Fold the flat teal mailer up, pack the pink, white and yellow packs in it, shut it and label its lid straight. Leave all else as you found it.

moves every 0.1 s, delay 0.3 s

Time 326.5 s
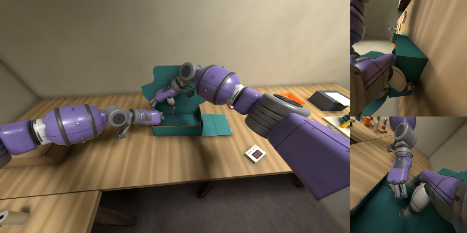C546 R483597354494600503400494502076t515502625i521593626m504594625r488593622e556550299 L474612352511575565401508507005t515469624i522450625m504449624r487449623e394552277 E500546

Ri500499500
hold
Ri501499500
Rm500493502
R504516500 Lt498483495
R504512500i500499500m500492502
R504507500
R503503500
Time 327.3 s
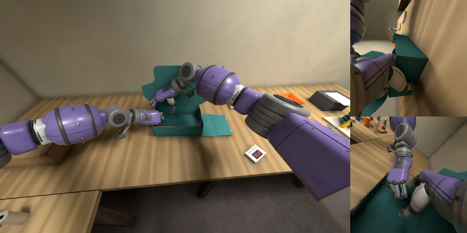C546 R483597354494600503400494502075t515502624i521592625m504593625r488593622e556550299 L474612352511575565401508507005t515469624i522450625m504449624r487449623e394552277 E500546

R502500500
R502498500i500499501
R502496500m500492500
R501495500m500492499 L498503501502500500500
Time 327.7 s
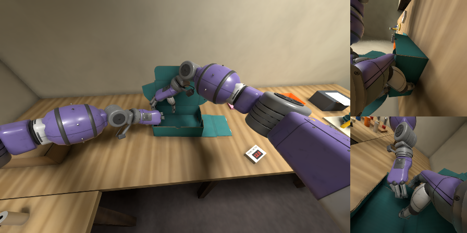C546 R483596354496600502400496502075t515502624i521592625m504593626r488593622e556549299 L474612351511575565401508507005t516469625i522450625m504449624r487448623e394552276 E500546

Ri500500499
Rm500502499
Ri500501500m500506499
Rm500506499
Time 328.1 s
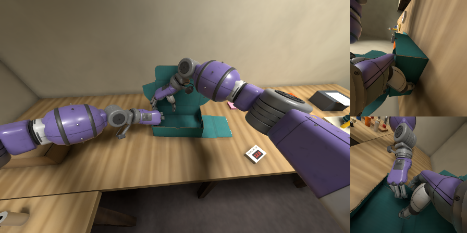C546 R484594353499600502400499502071t515502624i521591626m504586627r488593622e556547300 L474612351511575565401508507005t516469625i522450625m504448624r487448623e394552276 E500546

Rt500499500i500501500m500505500r500501500
Rt500498500i500502500m500504500r500502500 Lt499484495
hold
hold
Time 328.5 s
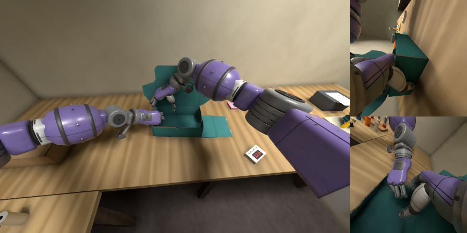C546 R484594353500600502400500503074t515502625i521592626m504590625r488593622e556547300 L474612351511575565401508507005t516469625i522450625m504448624r487448623e394552276 E500546

hold
R502501500
R503502500
R503504501
R502506501
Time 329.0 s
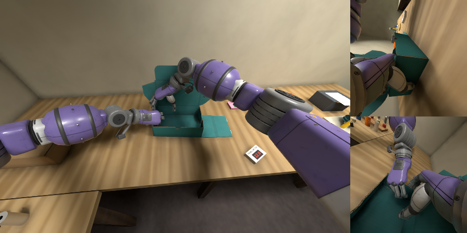C546 R484594353500600502400500503079t515500624i521594626m503594625r488594622e556547300 L474612351511575565401508507005t516469625i522450625m504448624r487448623e394552276 E500546

R501507500
R502508500
R502510500m501500501
R503512500
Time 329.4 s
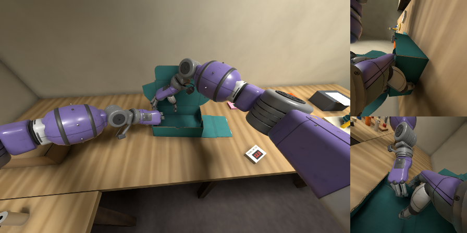C546 R485595354500600502400500503079t515500624i521594626m504594625r488594622e556548300 L474612351511575565401508507005t516469625i522450625m504448624r487448623e394552276 E500546

hold
hold
hold
R502513500i500499500m500498502
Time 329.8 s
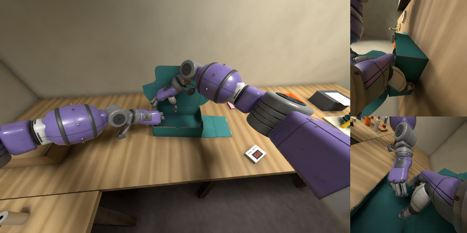C546 R485596354497600503400497503080t515500624i521594625m504595624r488594622e557549299 L474612352511575565401508507005t516469625i522450625m504448624r487448623e394552276 E500546

R503514500
R503516499m500498503
R504518499
R504519500
R504520500m500497503
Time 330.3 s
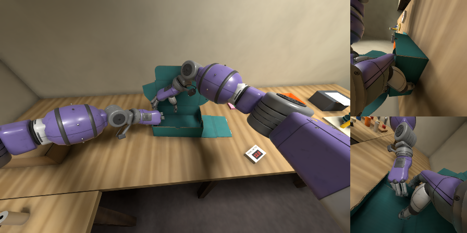C546 R485596354496600503400496503080t515500624i521594625m504595624r488594622e558549299 L474612352511575565401508507005t516469625i522450625m504448624r487448623e394552276 E500546

R504520499i499498500m499497504
R504520499m499496504 Lt500483494
hold
hold
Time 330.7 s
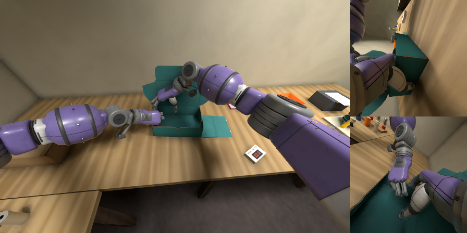C546 R485596354494600503400494503080t515500624i521594625m505595624r488594622e558550299 L474612352511575566401508507005t516469625i522450625m504448624r487448623e394552277 E500546

Ri500499500 Lt501476491i497514494m500505497r501503499
Rm499495504 Lt502468486i497518491m501508496r501504498
Li499519491
Lt503467485i500521490m501508496
Rm499495504 Lm500509496
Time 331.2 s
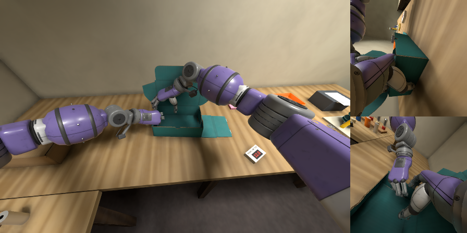C546 R485596354493600503400493503079t515500624i521594625m504595624r488594622e559551299 L474612352511575565401508507005t516469624i520450625m504448624r487448623e394552277 E500546

Ri500501500 Li498520491
hold
Rm499494504
L498503501
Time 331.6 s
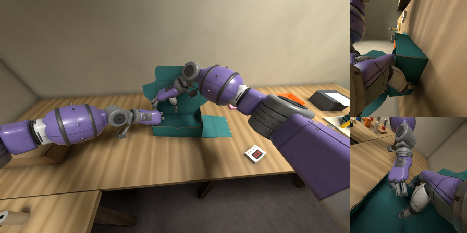C546 R485596354493600504400493502079t515500624i521593625m504595625r488594622e559551299 L474612352511575565401508507003t516468624i521450625m504449625r487448623e394552277 E500546

hold
Rm499494504 Lt502469487i497517492m501507496r500502499
Lt501473489i498515493m501505497
L498502501t501476491i498513494r500501500
Rm499494504 Lt500478492i498512494
Lt500480493i498511495
Lt500481494i496510496m500504498r501502499
Lt500482494i498511496
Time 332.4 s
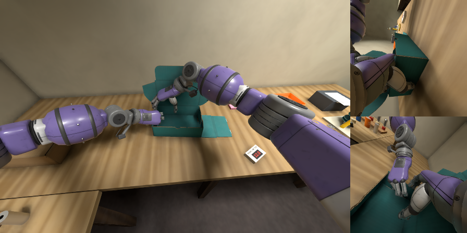C546 R485596354493600504400493502079t515500624i521594625m504595625r488594622e559551299 L474612352511575566401508507004t516469624i522450625m505449625r487448623e394552277 E500546

Rm499493503
Lt500483495
Li499510496
R505521500
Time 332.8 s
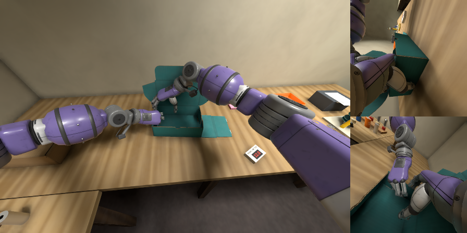C546 R485596354493600504400493502079t515500624i521594625m504595626r488594622e559550299 L474612352511575566401508507004t516469625i521450626m505449625r487448623e394552277 E500546

R506521499 Li499509496r500501500
R507522499m499493502
hold
R506523500
R505523500m499490503
R506524500m499489503
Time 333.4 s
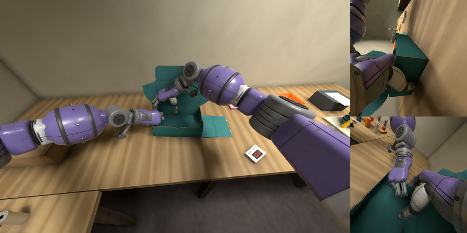C546 R486596354493600504400493502080t515500624i521594625m504596626r488594622e559551299 L474612352511574566401508508005t516470625i522451625m505449625r487448623e394552277 E500546

Rm500488503
hold
Ri501499501m500486503
R505524499
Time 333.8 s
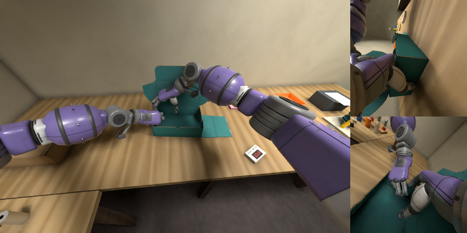C546 R486596354492600504400492502081t515500624i521594625m504597625r488594622e559551299 L474612352511574566401508508005t516470625i522451625m505449625r487448623e394552277 E500546

Ri501498501m499485503
R505523499i500498500
R504519499m499484503
R502515499i500498500
R500510500i500498500m500483502
R499505500i500500499
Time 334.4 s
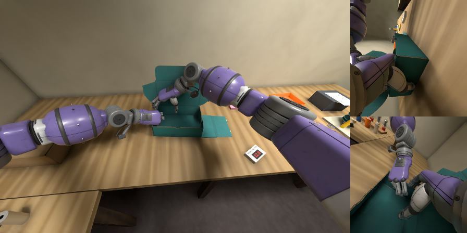C546 R486596354492600504400492502081t515500624i521595626m504597625r488594622e560551299 L474612352511574566401508508005t516470625i522451625m505449625r487448623e394552277 E500546

R500501500i500501500m501485501
R501497500e496489504
R506492498
R511485497m500507499 Li498507497m500503498r500502499
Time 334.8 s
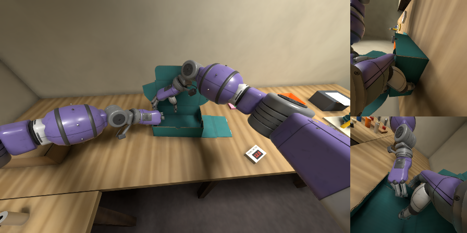C546 R485595353496600503400496502078t515500624i521593625m503593627r488594622e558550299 L474611351511574566401508508005t516470625i522451625m505449625r487448623e394552276 E500546

R518488495m500512499
R522492496m500511499
R523496496m500506499
R521497496
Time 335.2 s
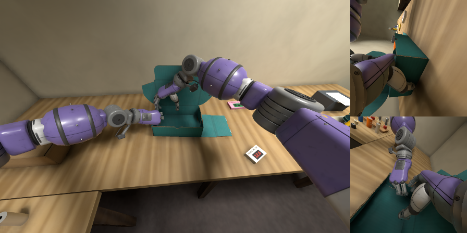C546 R488591352500600502400500503075t515500624i521594626m504585627r488594622e560546299 L474611351511574566401508507005t517470625i522451625m504450624r487449623e394552276 E500546

R513499497
hold
R500501500
hold
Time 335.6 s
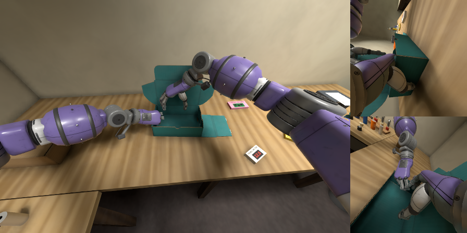C546 R497588351500600502400500503079t515500624i521594626m504594626r488594622e568546297 L474611351511575566401508507005t517470625i521451625m504450624r487449623e394552276 E500546

R500502501501500500500
R505509502506500500500
R510516503511500499500
R513520503514500499500
R512520503514500500500
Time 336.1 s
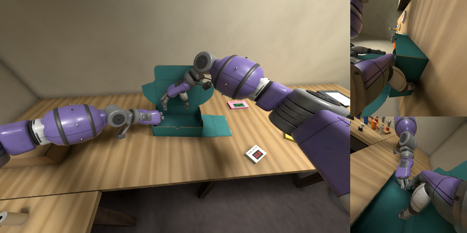C546 R497589351500600502400500503079t515500624i521594626m504594625r488594622e569546297 L474611351511575566401508507005t517470625i521451625m504450624r487449623e394552276 E500546

R511520503514500500500e520509488
R510520504513500500500e516508489
R506519505509500500500e508508493
R503516507506500500500
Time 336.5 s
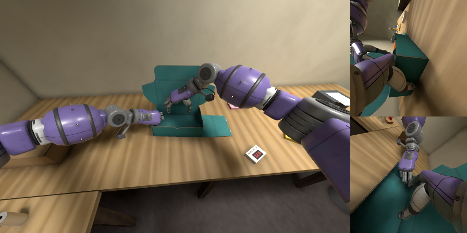C546 R502595352501598519400500503079t515500624i521594626m504594625r488594622e577550293 L474611351511575566401508507005t517470625i521451625m504450624r487449623e394552276 E500546

R500511507
R500504506
hold
hold
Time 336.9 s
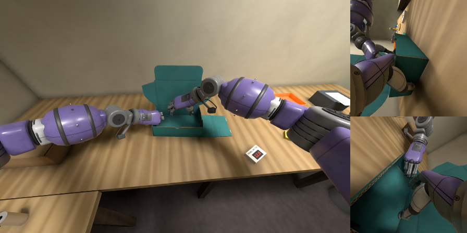C546 R505603355501594533400500503079t515500624i521594626m504594625r488594622e581553290 L474611351511575566401508507005t516470625i521451625m504450624r487449623e394552276 E500546

hold
R500500501
R500500502
R499500503
hold
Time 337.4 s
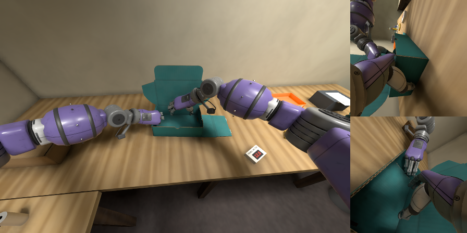C546 R505604356501594534400500503079t515500624i521594626m504594625r488594622e580554290 L474611351511575566401508507005t516470625i521451625m504450624r487449623e394552276 E500546

R500500502
hold
hold
hold
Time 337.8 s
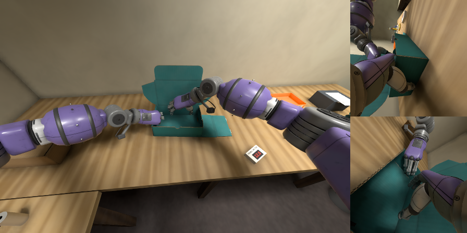C546 R505603357501594534400500503079t515500624i521594626m504594625r488594622e579554290 L474611351511575566401508507005t516470625i521451625m504450624r487449623e394552276 E500546

hold
R500501501
R500501502
Lm500502499r500501500
R500500501
R500500501
hold
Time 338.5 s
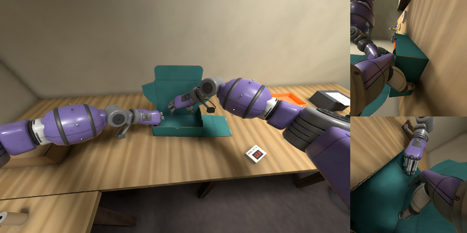C546 R505604358501594534400500503079t515500624i521594626m504594625r488594622e579554290 L474611351511575566401508507005t516470625i521451625m504450624r487449623e394552276 E500546

hold
R500500501r499500500
R500500502
R500500503
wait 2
Rr499499499
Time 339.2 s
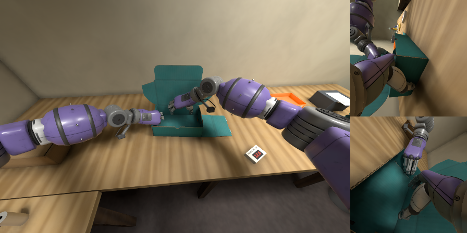C546 R505603358501594534400500503079t515500624i521594626m504594625r488595622e579554290 L474611351511575566401508507005t516470625i521451625m504449624r487449623e394552276 E500546

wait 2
R500500499
R500500497 L499503500
Rr500500501 L499504500
R500501499 L499505500
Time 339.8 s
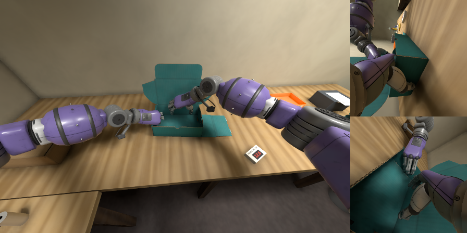C546 R505603358501594534400500503079t515500624i521594626m504594625r487594621e579553291 L474611351511575566401508507005t516470625i521451625m504449624r487449623e394552276 E500546

L499507500
L499508500
L499509500
L499511500
L499512500
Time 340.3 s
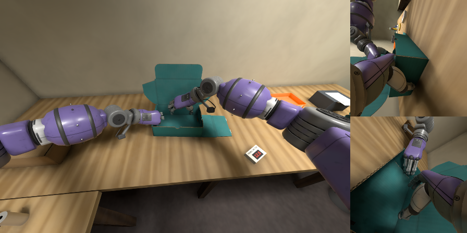C546 R505603358501594534400500503079t515500624i521594626m504594625r487594622e579554290 L474612352511575566401508507005t516470625i521451625m504449624r487449623e394552276 E500546

Lt500484495i499508497r501505498
hold
L498512500
L498512500
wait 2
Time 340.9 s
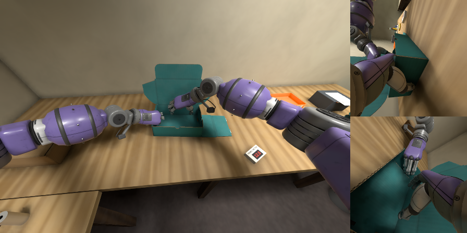C546 R505604358501594534400500503079t515500624i521594626m504594625r487594622e579554291 L474612352511575565401508507005t515471625i521452625m504450624r487450623e394552276 E500546

hold
hold
R499501502
hold
R500501502
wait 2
Lt501485496i499506498
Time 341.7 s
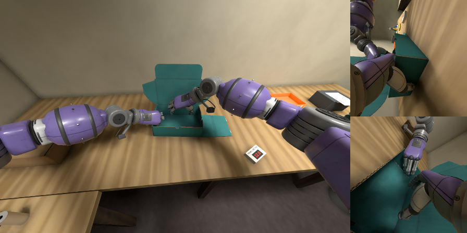C546 R505604358501594534400500503079t515500624i521594626m504594625r487594622e579554291 L474612352511575565401508507005t515471625i521452625m504450624r487450623e394552276 E500546

Lt501487497i500505498m500501500
Lt500488497
Lt500489497i500504498
Lt500490498
Lt500491498i499504499m500501500r500503498
Lm499500500
hold
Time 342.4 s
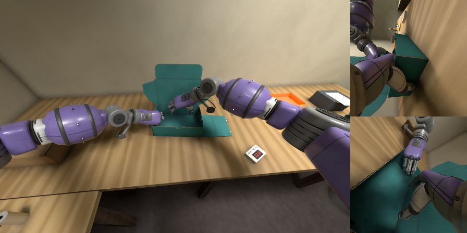C546 R505604358501594534400500503079t515500624i521594626m504594625r487594622e579554291 L474612352511575565401508507005t515471625i521451625m504450624r487450623e394552276 E500546

Lt500491498i500503499r501503499
Lm501500500
Lt500494499m501500500r501502499
Lt500498500i500501500r500501499
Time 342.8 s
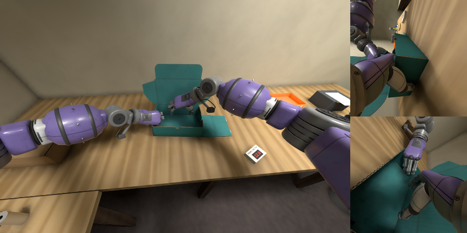C546 R505604358501594534400500503079t515500624i521594626m504594625r487594622e579554291 L474612352511575565401508507006t515471625i521451625m504449625r487450623e394552276 E500546

Lt500501500i499500500m499500500r499500500
Lt500501500i500499500m499499500r500499500
Lt500502500i500497500m499497500r500498500
Lt500502500i500494501m500497500r500497500
Lt501503499i500494500m500496500r500496500
Li500493500
Lt500499500i500494499m500496500r500496500
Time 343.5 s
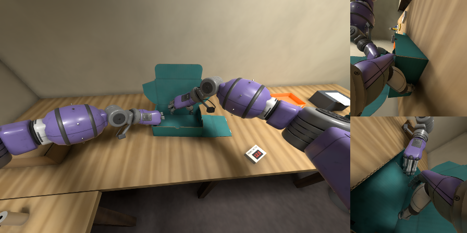C546 R505604358501594534400500503079t515500624i521594626m504594625r487594622e579554291 L474612351511575565401509507009t515473625i521451625m503448625r487449622e394552276 E500546

Lt500495500i500493500m500495500r501493499
Lt500493500
Lt500493500m501498501r501497500
Lt500493499r500499500
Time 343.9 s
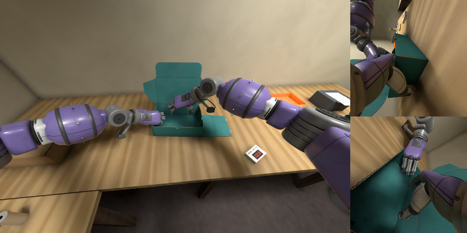C546 R505604358501594534400500503079t515500624i521594626m504594625r487594622e579554291 L474612351511576565401509507017t515476624i521444625m503444625r486444622e394552276 E500546

hold
Lt500494499
Lt500494499
Lt500494499
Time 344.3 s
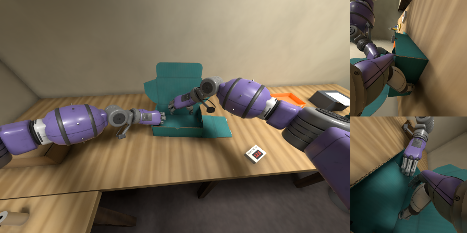C546 R505604358501594534400500503079t515500624i521594626m504594625r487594622e579554291 L474612351511576564401509507016t515471625i521440625m504440625r487439622e394552276 E500546

Lt500494499
hold
Lt500494499
L499510501505501500500
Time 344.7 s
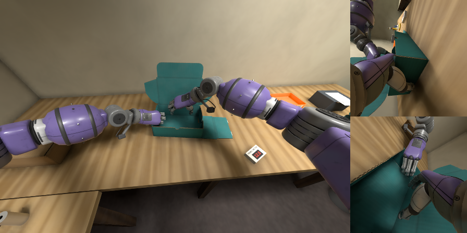C546 R505604358501594534400500503079t515500624i521594626m504594625r487594622e579554291 L474612352511576565401508507014t515469625i521440625m504440626r487439622e394552276 E500546

L499508502507501500500t500493498
L499506502509501500500
L499505503509500500500
L499505503509500499500t498494498
L499505503509500499500
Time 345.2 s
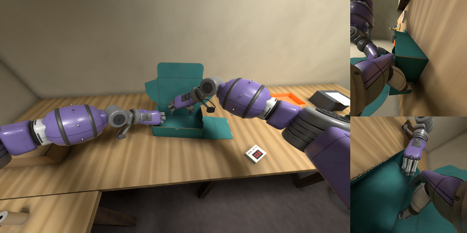C546 R505604358501594534400500503079t515500624i521594626m504594625r487594622e579554291 L474611352511574567401508507013t516467625i521440625m504440626r487439622e394552276 E500546

Rr500501500 L499504503509500500500t498497499
L499504502508500500500
L499505502
Lt499498499
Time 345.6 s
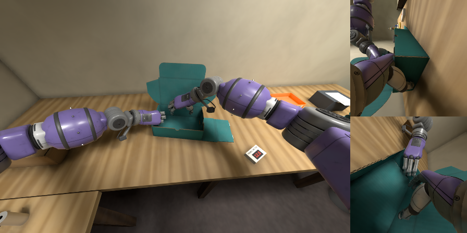C546 R505604358501594534400500503079t515500624i521594626m504594625r487594622e579554291 L474610353511568573401508507010t515465624i521440625m504440626r487439622e394554274 E500546

Lt499499499
hold
R500500500t500502500i500498500m500497500r500498500 Lt499499500
R499497497t500508500i500493500m500492500r500492500 Lt499499500
R499492492t500512500i500489500m500488500r500489500 Lt499500500
R500487490t500511500i500489500m500488500r500489500
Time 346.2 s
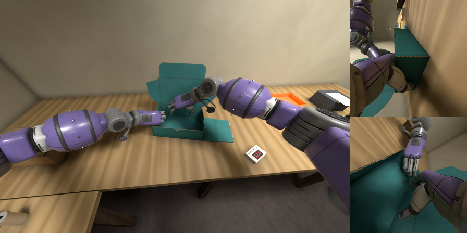C546 R505604358501594534400500503079t515500624i521594626m504594625r487594622e579554290 L474609353511565575401508508011t515466624i521440625m504440626r487439622e393556273 E500546

R502484491t500510500i500489500m500488500r500488500
R503481493t500510500i500488500m500488500r500488500 L498507501503500500500
R506481495t500509500i500489500m500494500r500493500 Lt501500501
R510482497500501500500t500508500i500494500m500495500r500494500 L498507501503500501500
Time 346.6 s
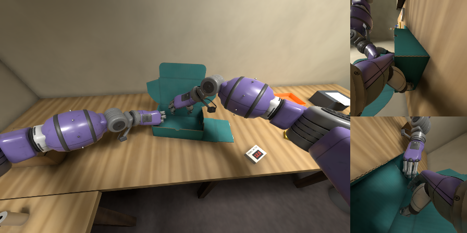C546 R505600355501594534400500503057t515511625i521583626m504582626r487583622e581552290 L474609353511565575401508508011t514466624i521440625m504440626r487439622e393556273 E500546

R514486497499501500500t500503500i500497500
R519492498499502500500i500498499 L498507501t501500500
R521497499498502500500t500501500i500499500
R523500499498502500500e514495491 Lt500501500
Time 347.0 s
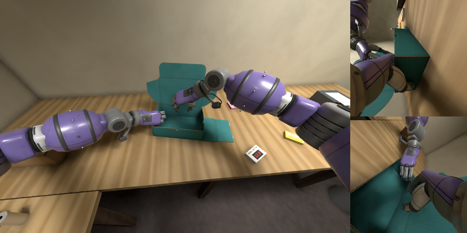C546 R508592353501594534400500504032t515523625i521570626m504571626r487571622e586549288 L474609353511564576401508508012t515467625i521440625m504440626r487439622e393556273 E500546

R523501499498502500500i500501500
R523500499499503500500
R523500499
R522500500499502500500 Lt500499500
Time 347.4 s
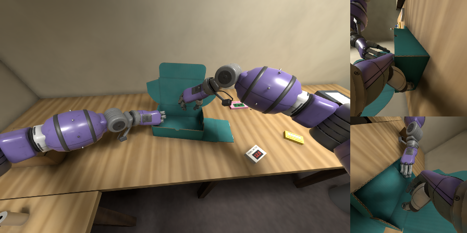C546 R515590352502595532400500506030t515524625i521569626m504569626r487570622e590548285 L474609353511564576401508508012t515467625i521440625m504440626r487439622e393556273 E500546

R521500500498502500500
R518500500498502500500
R515500500
R509500500
